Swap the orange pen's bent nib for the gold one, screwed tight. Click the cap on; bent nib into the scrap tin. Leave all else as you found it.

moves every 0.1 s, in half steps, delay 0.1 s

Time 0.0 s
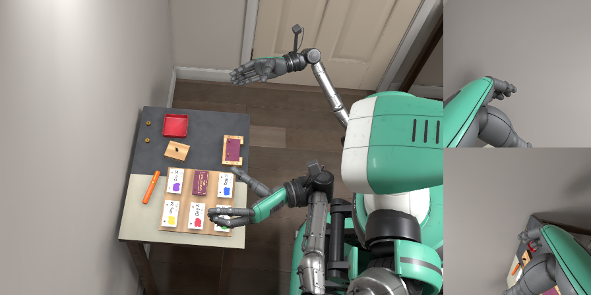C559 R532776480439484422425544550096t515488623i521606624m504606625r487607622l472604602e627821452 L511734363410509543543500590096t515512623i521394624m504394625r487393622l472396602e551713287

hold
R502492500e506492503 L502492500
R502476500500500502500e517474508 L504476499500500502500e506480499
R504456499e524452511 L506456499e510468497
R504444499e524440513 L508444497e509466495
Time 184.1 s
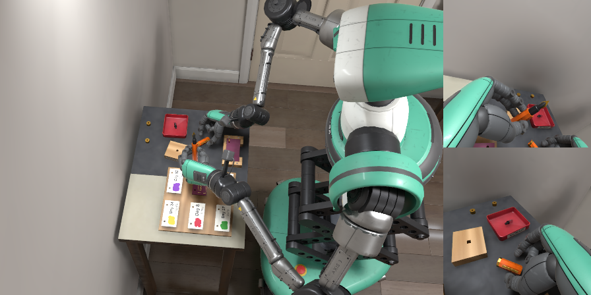C559 R499817450459587471442500582017t515524624i515570625m507543574r490540566l479539559e556743518 L491793422494547588600500506010t515468625i525442626m506442626r490457557l479461553e566776311

hold
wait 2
R500500500
R500504500
R500506500e506514501
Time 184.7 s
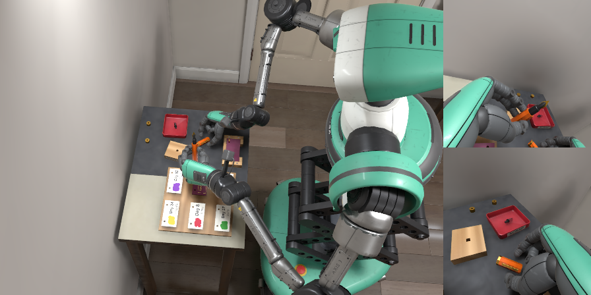C559 R499818450459587471442500582017t515524624i515570625m507543574r490540566l479539559e556744517 L491793422494547588600500506010t515468625i525442626m506442626r490457557l479461553e566776311

R500508500e508518501
R500508500e508516501
R500498500e498496500
hold
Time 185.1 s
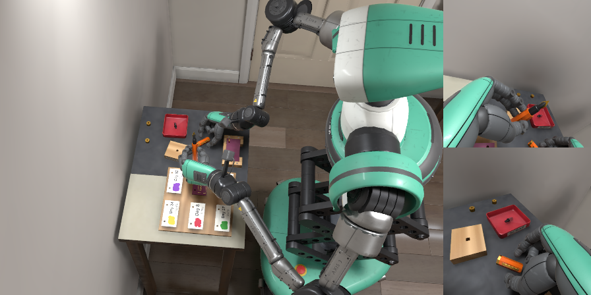C559 R499818450459586471443500582017t515524624i515569625m507543574r490540566l479539559e557746518 L491792422494547588600500506010t515468625i525442626m506442626r490457557l479461553e566776311

R500500498
hold
hold
hold
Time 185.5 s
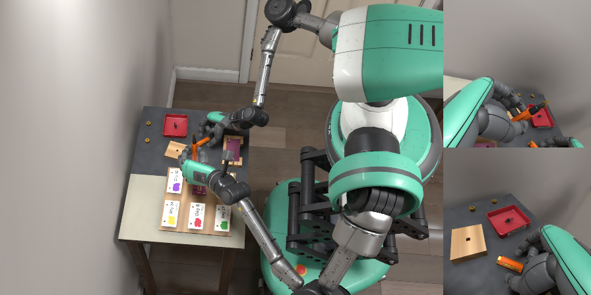C559 R499818450459587471442500582018t515524624i515570625m507543574r490540566l479539559e557745518 L491793422494547588600500506010t515468625i525442626m506442626r490457557l479461553e566776311

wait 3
Rt500505500i500496500
R500498500502502500500
Ri500496500
R500500500500504500500t499504500i500496500
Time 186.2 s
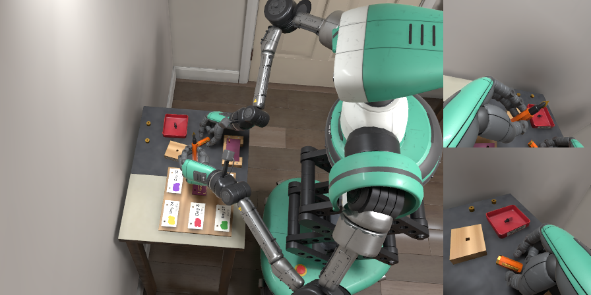C559 R499818450459587472443500582011t515528624i515566625m507543574r490540566l479539559e556745517 L491793422494547588600500506010t515468625i525442626m506442626r490457557l479461553e566776311

Rt499504500i500496500
Ri500496500
Rt500504500i501495500
Rt500504500i501495500
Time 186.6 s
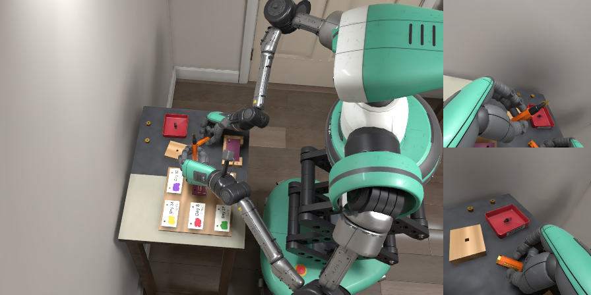C559 R499818450459587472444500583006t515532624i515562625m507543574r490540566l479539559e556746517 L491793422494547588600500506010t515468625i525442626m506442626r490457557l479461553e566776311

Rt500504500i501495500
Rt500502499i500498499
R500500500t500507498i500494498m500500498r500500498l500501499
Rt501509497i501492497m500500497r500500497l501500497
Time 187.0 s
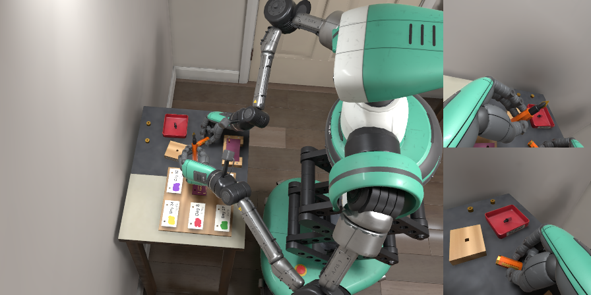C559 R499818450459587472444500583004t515532624i516560625m507544574r490540566l478539559e556746517 L491793422494547588600500506010t515468625i525442626m506442626r490457557l479461553e566776311

Rt500505499i501496499m500500497
Rt500504499i501497499m500500497r500500497l501500497
R500498500m500500497
R500494500m500500497r500501498 L500500498496500503500
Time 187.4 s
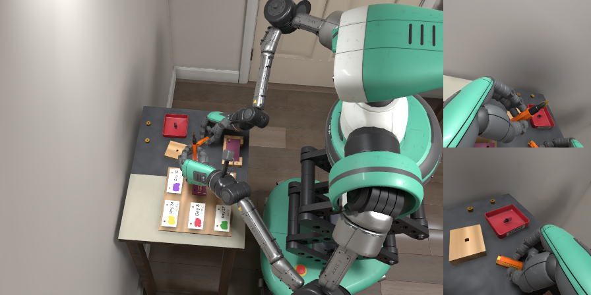C559 R499818450459587472444500583004t515533624i516560625m507544570r490540562l479539556e556746517 L491793422494547588600500506010t515468625i525442626m506442626r490457557l479461553e566776311

R500488500i500496499l500501499 L497502496491502507500
R500476500 L493502493484504512500
R500462500 L489504491478506517500
R500444498500498498500 L488502489476506519500
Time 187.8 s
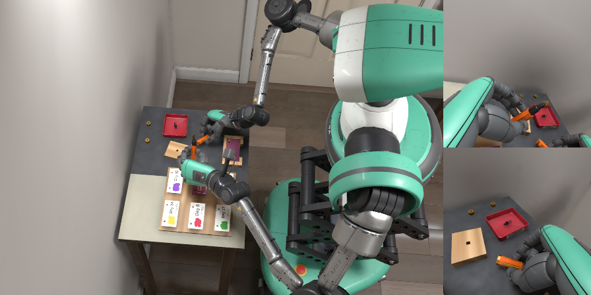C559 R499812450459587472444500583004t515533624i516560625m507544568r490541561l479540555e557744518 L489794421492557582599511503010t515468625i525442626m506442626r490457557l479461553e564775311

R497434496499494496500e502464512 L488504489474506520500
R495438495501488490500 L488504489472506520500
R492450489500482484500 L488504487473508522500
R490462487499478480500 L488506487473508522500
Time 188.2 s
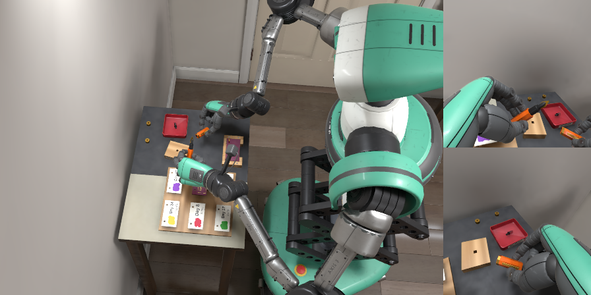C559 R498800448469590469437505577004t515533624i516560625m507544568r490541561l479540555e558737521 L486795418486570570597525494010t515468625i525442626m506442626r490457557l479461553e561772310

R488468485499474478500 L488506489473506522500
R488472485499474476500 L489506491472506520500
R488472485497474476500 L488504489472506520500
R488470485497474476500 L488506489473506522500
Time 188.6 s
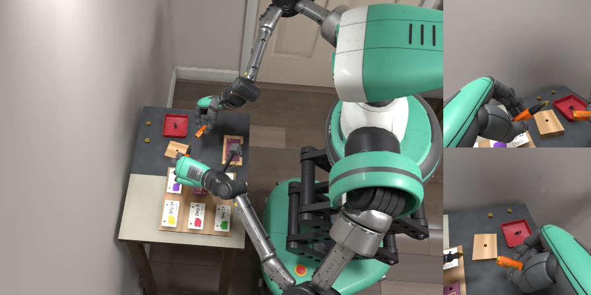C559 R497796446489593465426516566004t515533624i516560625m507544568r490541561l479540555e557731522 L484797415479579557592536485010t515468625i525442626m506442626r490457557l479461553e558770309

R486472486499474478500 L490506489473506522500e488488498
R487476482499476480500 L491506491476506519500
R487482480498480484500 L491504491478506517500
R487490478499488490500e477486479 L495504495485504510500
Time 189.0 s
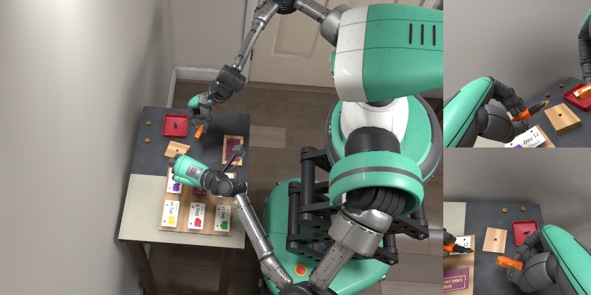C559 R494791441510593463419529551004t515533624i516560625m507544568r490541561l479540555e555728520 L481798413469585542585545472010t515468625i525442626m506442626r490457557l479461553e556768309

R487500476499494494500e474492475 L497500496491502505500
R486506474 L500500498496502503500
R486506474500500500500 L500500500
R489504479
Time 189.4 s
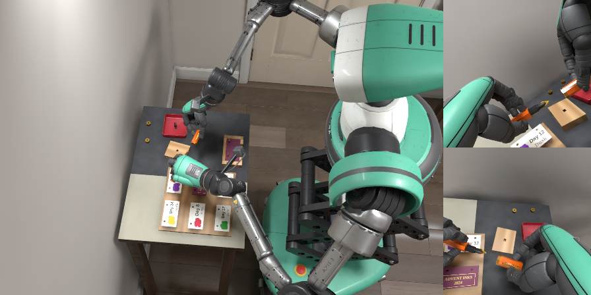C559 R492791436512592464419530550004t515533624i516560625m507544568r490541561l479540555e550727515 L481799412468586540584546470010t516468625i525442626m506442626r490457557l479461553e556768309

R494504489
R499502494
R500500498
hold
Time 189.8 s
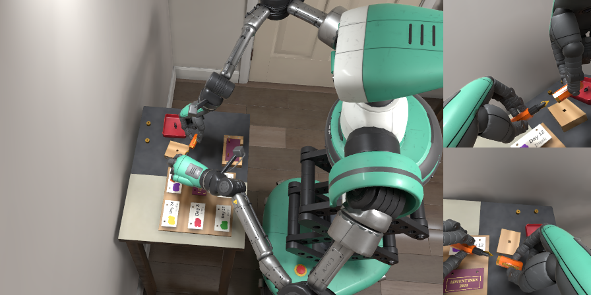C559 R491792435512592464419530550004t515533624i516560625m507544568r490541561l479540555e548728513 L481799412468586540584546470010t515468625i525442626m506442626r490457557l479461553e556768309

hold
R497498496504500497500
R497496494508500497500
R494496489510500497500
R492498487508500497500
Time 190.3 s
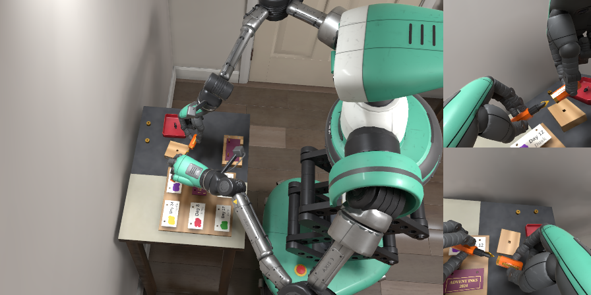C559 R490792434514594468420530552004t515533624i516560625m507544568r490541561l479540555e546727511 L481799412468586540584546470010t515468625i525442626m506442626r490457557l479461553e556768309

R492500485504500497500
R492502485
R492504487
R492504487
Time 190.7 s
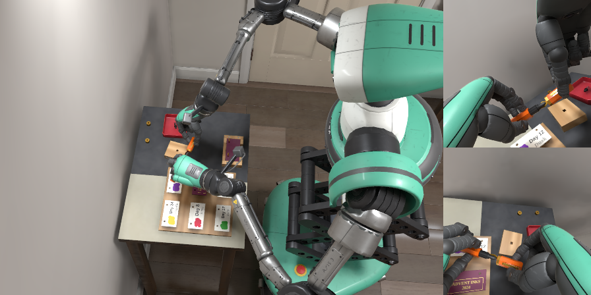C559 R489792431515594469420530552004t515533624i516560625m507544568r490541561l479540555e543728507 L481799412468586540584546470010t515468625i525442626m506442626r490457557l479461553e556768309

R494502489
R497502490
hold
hold
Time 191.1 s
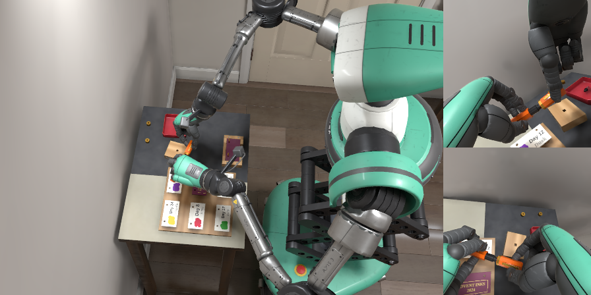C559 R488793429515594469420530552004t515533624i516560625m507544568r490541561l479540555e542728505 L481799412468586540584546470010t515468625i525442626m506442626r490457557l479461553e556768309

hold
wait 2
R502500498498502502500
R499502494
R497502492500500500500
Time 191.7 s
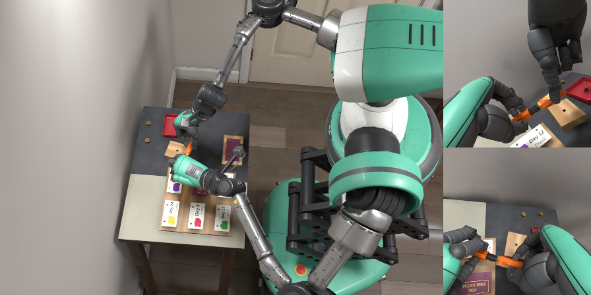C559 R488793428514594468420529552004t515533624i516560625m507544568r490541561l479540555e542728505 L481799412468586540584546470010t515468625i525442626m506442626r490457557l479461553e556768309

R495502491
R494502489
R494502489
R497502490
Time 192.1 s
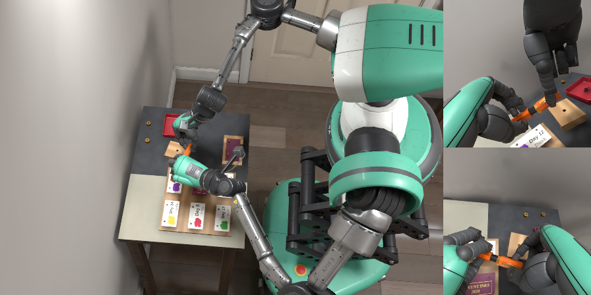C559 R487794426514594469420530552004t515533624i516560625m507544568r490541561l479540555e541729503 L481799412468586540584546470010t516468625i525442626m506442626r490457557l479461553e556768309

R497502490
R495502491
R494502489
R497502490
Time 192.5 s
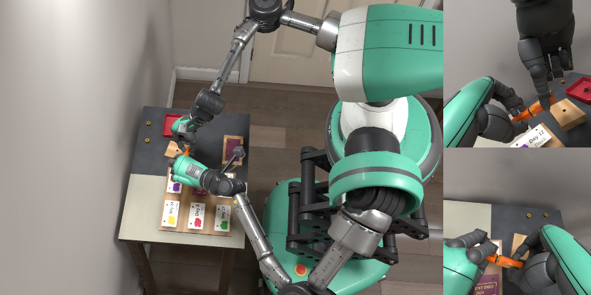C559 R486794424514594469420530552004t515533624i516560625m507544568r490541561l479540555e540729501 L481799412468586540584546470010t516468625i525442626m506442626r490457557l479461553e556768309

R500498502r500501499
R503498504t502504499i501495499m500500499
Rl500500499
hold
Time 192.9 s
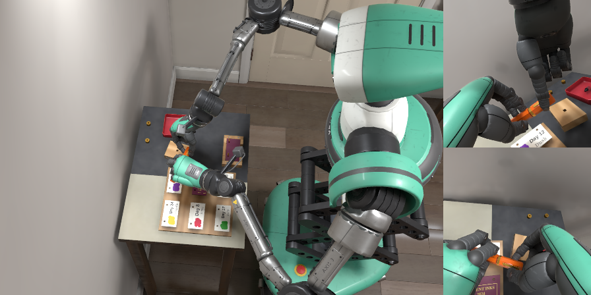C559 R486794424514594469420530552004t515533624i516560626m507544568r490541560l479540555e540729501 L481799412468586540584546470010t515468625i525442626m506443626r490457557l479461553e556768309

Rm500500499r500500499
hold
Ri500496499
Rt500501500i500499500
Rt500499500i500501500m500500501r500500501
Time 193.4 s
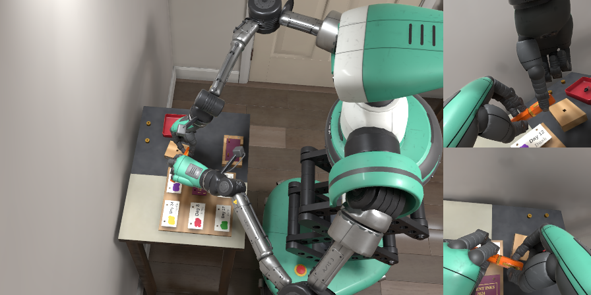C559 R486794424514594469420530552004t515533624i515561626m507544567r490541559l478540554e540730501 L481799412468586540584546470010t515468625i525442626m506443626r490457557l479461553e556768309

Ri500501500
Rt500498500i500502500
Rt501497500i500502500
Rt501495500i500506500l500500501
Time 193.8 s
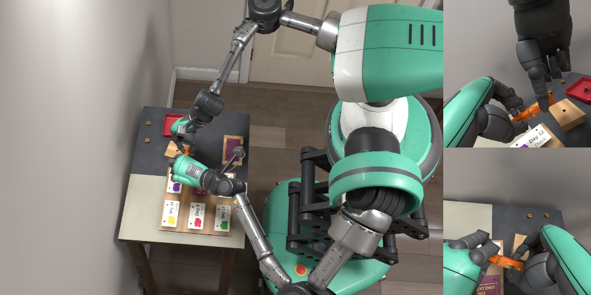C559 R486794424514594469420530552007t515531624i516562626m507544568r490541560l478540554e540730501 L481799413468586540584546470010t516468625i525442626m506443626r490457557l479461553e556768309

Rt500493500i499508500m500500502r500500502l500500502
Rm500499504
Rm499500505r500500502l500500502
Rm500499503r500500502
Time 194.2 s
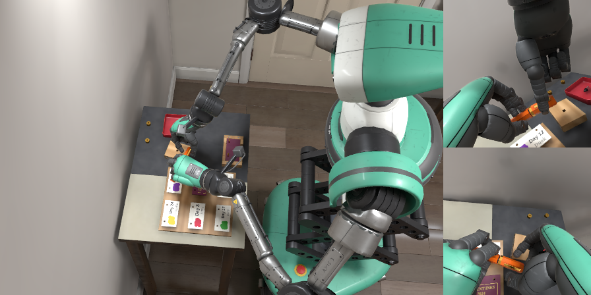C559 R486794424514594469420530552017t515524624i515570626m507543571r490541562l478540556e540730501 L481799412468586540584546470010t516468625i525442626m506443626r490457557l479461553e556768309

Rm500500502r500500502l500500502
Rm500500502r500500502
Rr500500502
Rl501500501
R500496502r500499501
R500492502r500499501
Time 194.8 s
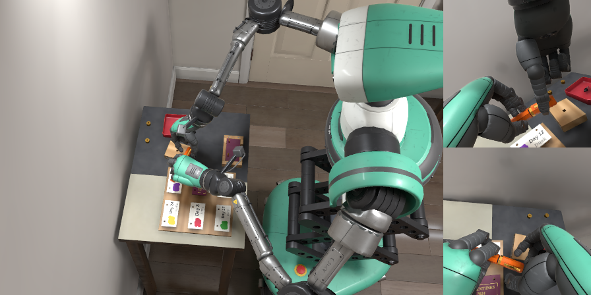C559 R486794424514594469420530552018t515524624i515571626m506543574r490541565l478540558e540729501 L481799412468586540584546470010t516468625i525442626m506443626r490457557l479461553e556768309

R499482506l500499501
R497470510
R501454522
R506440531
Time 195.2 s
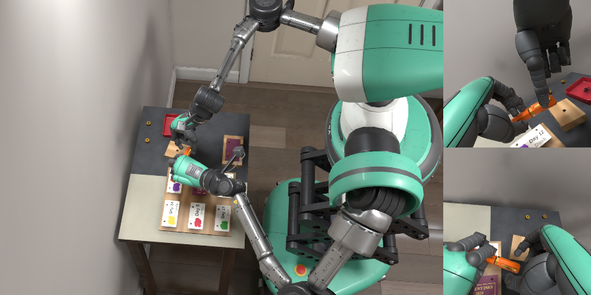C559 R486788427514594469420530552018t515524624i515571626m506543574r490540566l478539559e541727503 L481799412468586540584546470010t516468625i525442626m506443626r490457557l479461553e556768309

R512432541
R514428543e525466537
R513442535e522470529
R509460523
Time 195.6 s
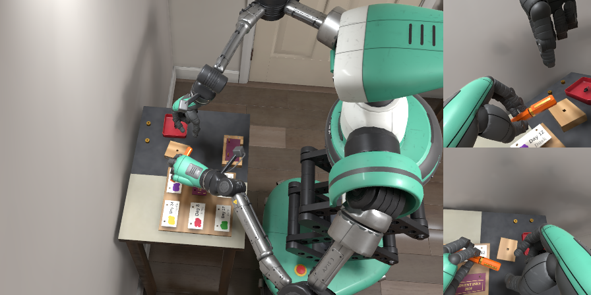C559 R488775435514594469420529552018t515524624i515571626m506543574r490540566l478539559e546721511 L481799412468586540584546470010t516468625i525442626m506443626r490457557l479461553e556768309

R504480512
hold
hold
hold
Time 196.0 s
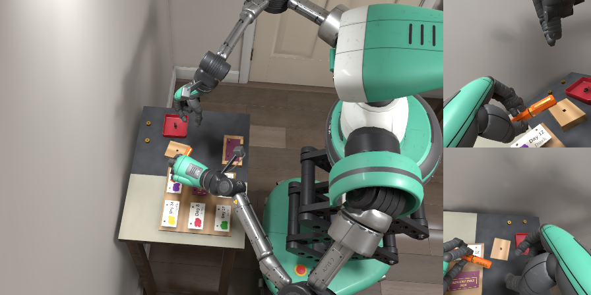C559 R488772436514594469420530552018t515524624i515571626m506543574r490540566l478539559e547720512 L481799412468586540584546470010t516468625i525442626m506443626r490457557l479461553e556768309

hold
Rt512505500i500510500m500500504r500500501
Rt537522494i501531497m498509529r500499513l500499504
Rt550542479i506555485m496549551r496523546l498505526
Rt540557463i510556477m497594533r493573549l488538544
